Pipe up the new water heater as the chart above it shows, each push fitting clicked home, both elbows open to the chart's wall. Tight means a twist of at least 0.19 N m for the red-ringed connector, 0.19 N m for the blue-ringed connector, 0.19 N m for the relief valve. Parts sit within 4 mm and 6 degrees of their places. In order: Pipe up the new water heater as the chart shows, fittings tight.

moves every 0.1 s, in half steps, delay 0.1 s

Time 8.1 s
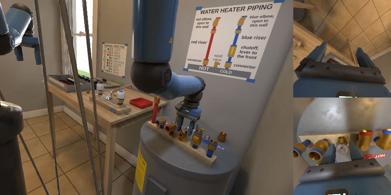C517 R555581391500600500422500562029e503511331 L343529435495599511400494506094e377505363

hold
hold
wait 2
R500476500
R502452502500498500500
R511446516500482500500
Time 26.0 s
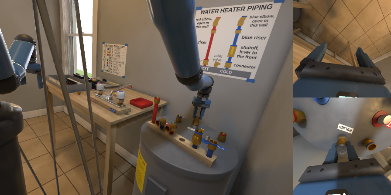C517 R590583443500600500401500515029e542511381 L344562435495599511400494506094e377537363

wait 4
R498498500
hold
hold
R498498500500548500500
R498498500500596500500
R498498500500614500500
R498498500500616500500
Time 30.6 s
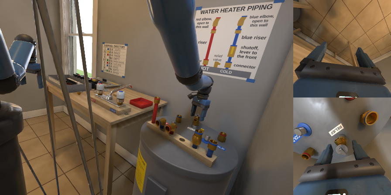C517 R590583443500600500426501568063e541511381 L343562435495599511400494506094e377537363

R500500500500388500500
R500500500500388500500
R500498500498386500500
R500498500498388500500
R500498500500388500500
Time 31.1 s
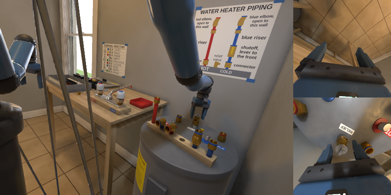C517 R590583443500600499402500478063e541511381 L343562435495599511400494506094e377537363

R500500500500388502500
R500500498500388502500
R500498500500388500500
R500500500500388500500
R500500500500388500500
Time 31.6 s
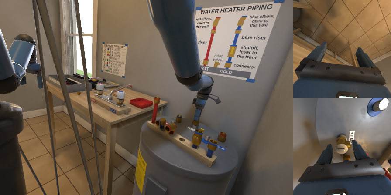C517 R590583443500600500482500402063e542510381 L343562435495599511400494506094e377537363

R500500498500388500500
R500500500500388500500
R500498500500396500460
R500498500500434500460
R500500500500476500460
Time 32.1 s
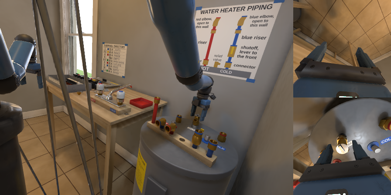C517 R590583443500600499564499423063e541511381 L343562435495599511400494506094e377537363

R500500500
R500500498500500500461
hold
hold
hold
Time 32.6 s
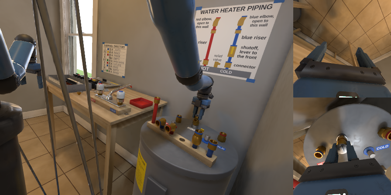C517 R590583443500600499568499427029e541511381 L344562435495599511400494506094e377537363

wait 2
R498500500500546500500
R498500500500592500500
R498500500500608500500
R500500500500608500500
R500500500500610500500
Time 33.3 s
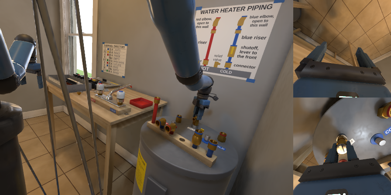C517 R590583443500600499500499400029e542510381 L344562435495599511400494506094e377537363

R500500500500610498500
R500500500500608498500
R500500498500608498500
R500500498500610498500
R498500498500610498500
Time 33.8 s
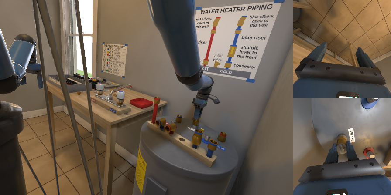C517 R590583443500600499420499440029e542510381 L344562435495599511400494506094e377537363

R498500498500610498500
R498500498500608498500
R497498496500608498500
R497498496500610498500
R497498496500610498500
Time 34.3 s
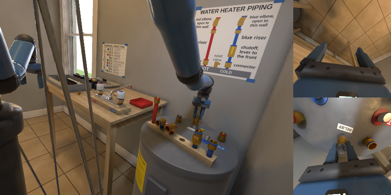C517 R590583443500600500408500538029e542510381 L344562435495599511400494506094e377537363

R497498496500608498500
R495498497500608498500
R496498499500610500500
R496498499498610500500
R496498499498608500500
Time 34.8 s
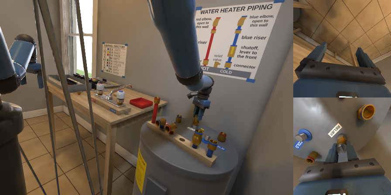C517 R590583443500600500486500599029e542510381 L344562435495599511400494506094e377537363

R496498499500608500500
R496498499500606500500
R496498499500586500500
R496498501500562500500
R496498501500546500500
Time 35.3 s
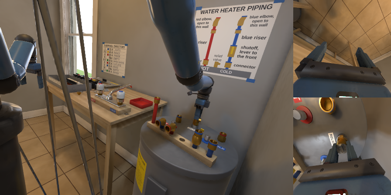C517 R590583443500600500568500573029e542511381 L344562435495599511400494506094e377537363

R496498501500536500500
R496498501500522500500
hold
hold
R500498498500500500500
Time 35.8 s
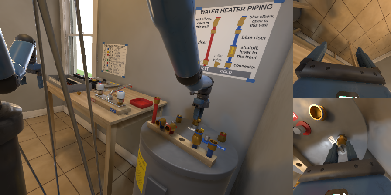C517 R590583443500600500581500558029e541511381 L344562435495599511400494506094e377537363

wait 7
R500498498500500500523
R498498498
hold
R496498501
hold
hold
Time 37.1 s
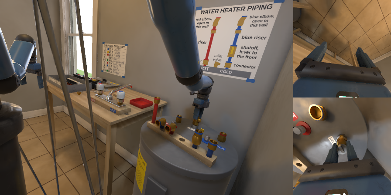C517 R590583443500600500581500558043e541511381 L344562435495599511400494506094e377537363

hold
hold
hold
hold
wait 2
R502498498
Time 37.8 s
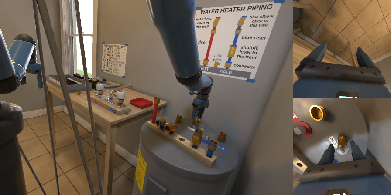C517 R590583443500600500581500558052e541511381 L343562435495599511400494506094e377537363

hold
hold
hold
R500478500500496500500
R498456502500486500500
R489458506500458500500
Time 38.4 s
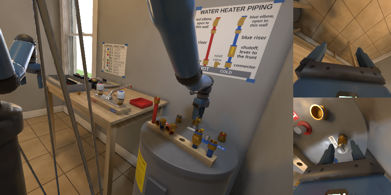C517 R590580443501600500580500560052e541512380 L344562435495599511400494506094e377537363

R476470511498428500500
R469482516498408500500
R467488519500400500500
R465494519500396502500
R467498519500396502500
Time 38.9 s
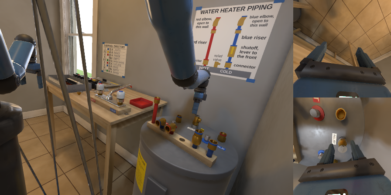C517 R583573447501600500516500599052e536513381 L343562435495599511400494506094e377537363

R467500519500396500500
R467502517500396500500
R467506517500396500500
R467510517498396500500
R467516517498396500500
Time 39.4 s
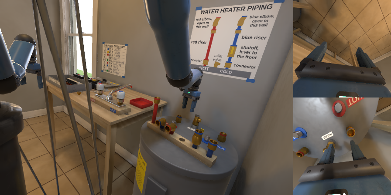C517 R574574452500600500426500568052e532514383 L343562435495599511400494506094e377537363

R469520516500398500500
R474524513500406500500
R480528510500420500500
R489526506500452502500
R494522503500482502500
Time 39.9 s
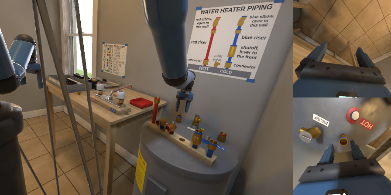C517 R566581455500600499401500490052e529514385 L343562435495599511400494506094e377537363

R498512500500496500500
hold
hold
hold
hold
R502516500
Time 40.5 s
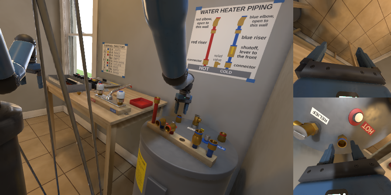C517 R566583455500600499401500486052e529514385 L343562435495599511400494506094e377537363

R502532500502500500500
R500538500
R500538500
R500536502
R500532500
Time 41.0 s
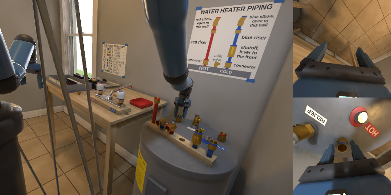C517 R566592456500600500401500486052e531511388 L343562435495599511400494506094e377537363

R500518500
hold
hold
R500498500500500500475
hold
